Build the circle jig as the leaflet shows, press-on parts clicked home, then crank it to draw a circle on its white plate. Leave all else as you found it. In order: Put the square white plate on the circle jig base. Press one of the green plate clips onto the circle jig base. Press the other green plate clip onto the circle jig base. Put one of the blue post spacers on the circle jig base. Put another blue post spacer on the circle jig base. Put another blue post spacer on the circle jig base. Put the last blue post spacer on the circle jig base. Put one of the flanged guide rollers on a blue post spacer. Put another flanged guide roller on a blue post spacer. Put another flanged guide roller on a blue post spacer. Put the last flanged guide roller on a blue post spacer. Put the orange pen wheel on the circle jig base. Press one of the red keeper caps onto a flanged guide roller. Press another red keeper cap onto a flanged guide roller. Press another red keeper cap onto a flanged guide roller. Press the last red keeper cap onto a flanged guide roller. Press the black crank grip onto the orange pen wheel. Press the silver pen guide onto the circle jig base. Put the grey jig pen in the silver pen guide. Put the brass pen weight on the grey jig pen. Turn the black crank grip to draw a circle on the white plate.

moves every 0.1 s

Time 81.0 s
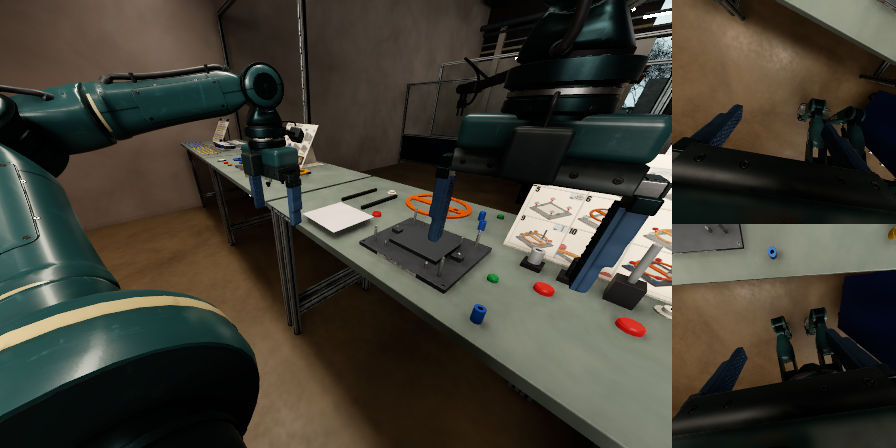C527 R540533298499600501575501434110e581491236 L469547354500600501575500434110e408507313 E542527

hold
E490503
E465509
E431518
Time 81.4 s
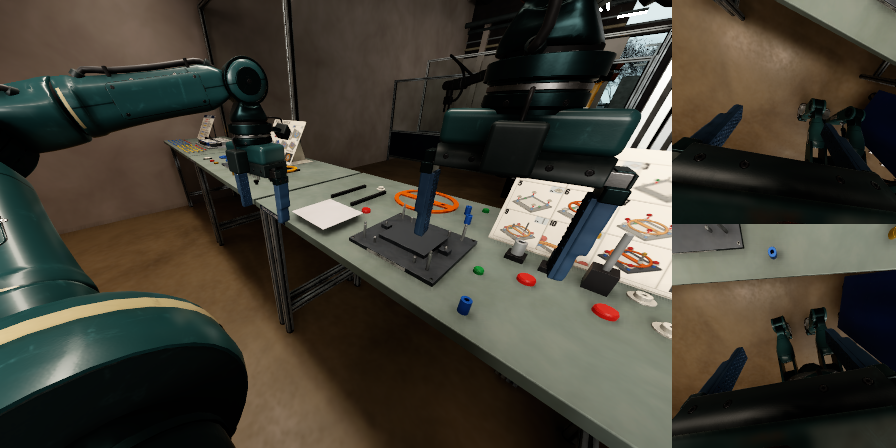C528 R534532301499600501580501440110e580490243 L459546351500600501580500440110e401507305 E537528

E401526
E384531
E384531
E403526
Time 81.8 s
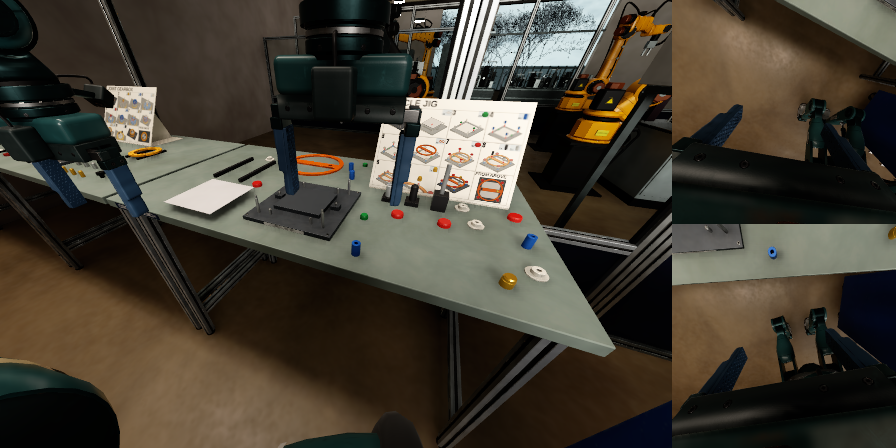C535 R496529310499600500599501484110e564487279 L406543319500600501599500484110e377504252 E509535

E437517
hold
hold
hold
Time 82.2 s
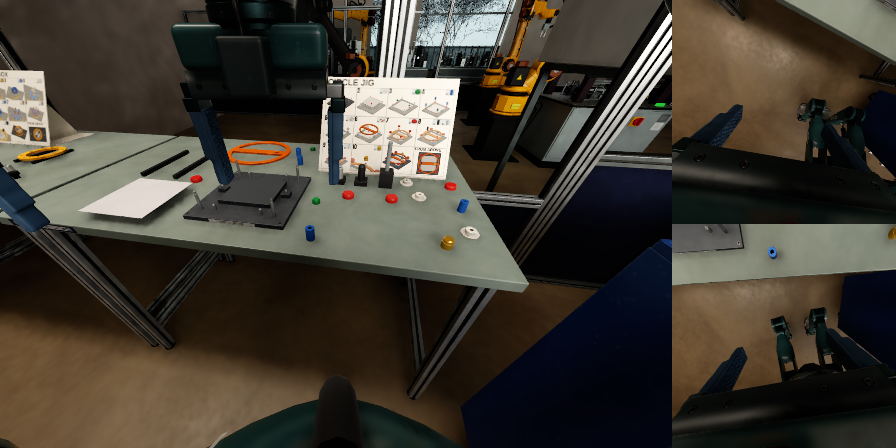C538 R483528308499600500600501500110e555486289 L393542304500600501600500500110e374503232 E500538

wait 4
R500501500
Re501497501 L500501500e498498500
Re502493503 Le497496500
Re503490504 Le496494500
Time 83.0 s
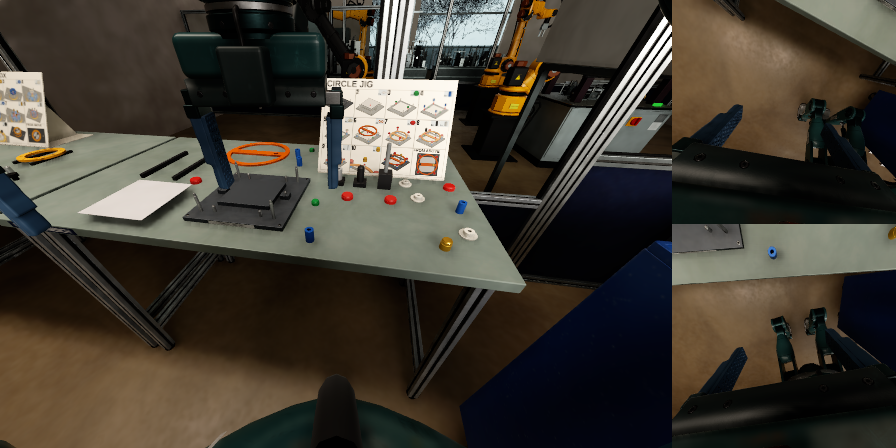C538 R483531308499600500600501501110e555487290 L393545304500600501600500500110e374504232 E500538

Re503489504 Le495493500
Re503487504 Le495492500
Re503486505 Le495492500
Re502486505 Le495491500
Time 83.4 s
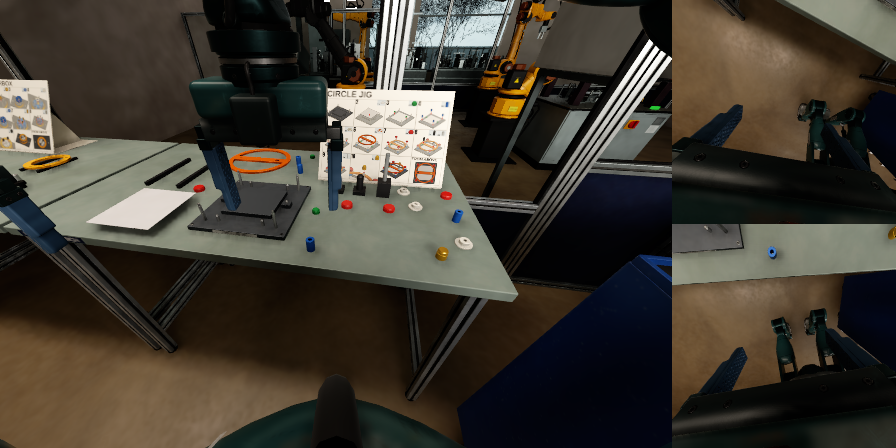C538 R483538309499600500600501500110e556489292 L393552304500600501600500500110e372508232 E500538

Re502487505 Le496491500
Re502488504 L500500500e496492500
Re501489503 Le497493501
R500499500e501491503 L500499500e498494501
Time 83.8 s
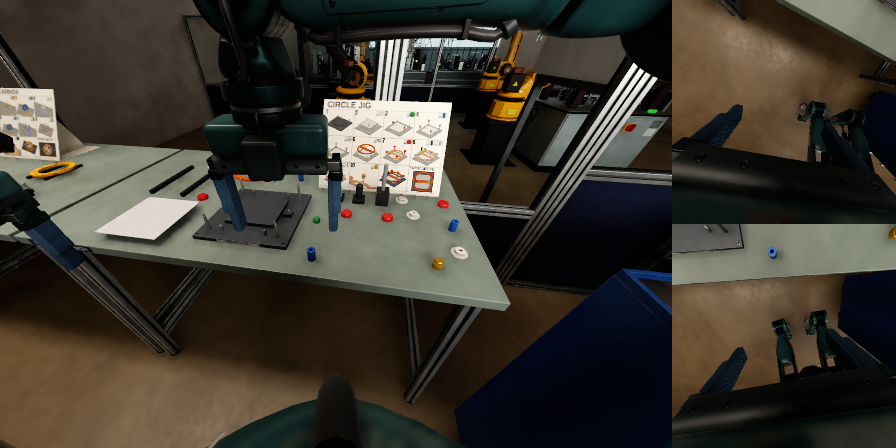C538 R483546308499600500600501500110e557491294 L393560304500600501600500500110e370512232 E500538

Re501494502 Le498496500
hold
hold
hold
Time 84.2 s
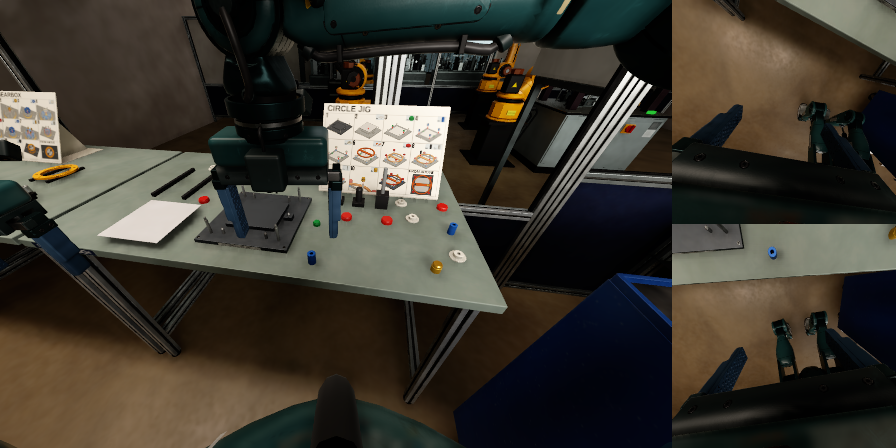C538 R483548309499600500600501500110e557492294 L393562304500600501600500500110e370514232 E500538

hold
hold
B501502500
B503505499
B506509498
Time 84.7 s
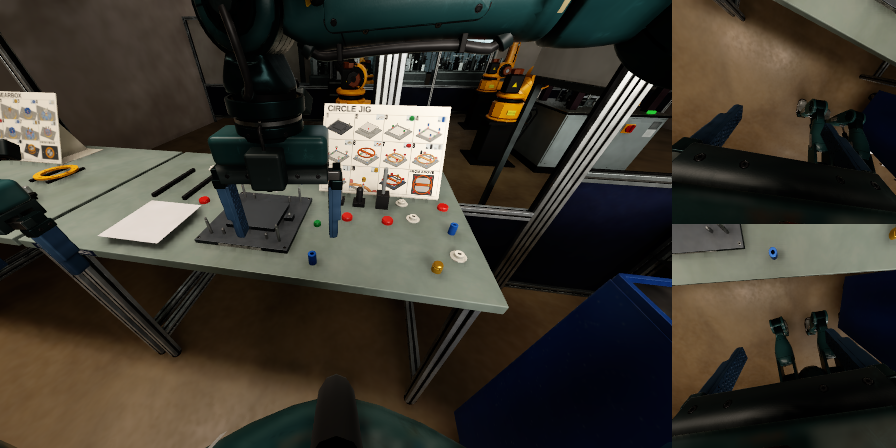C538 R483548309499600500600501500110e557492294 L393562304500600501600500500110e369513232 E500538

B508512497
R500500500 B510515496
B512518495
B515521495
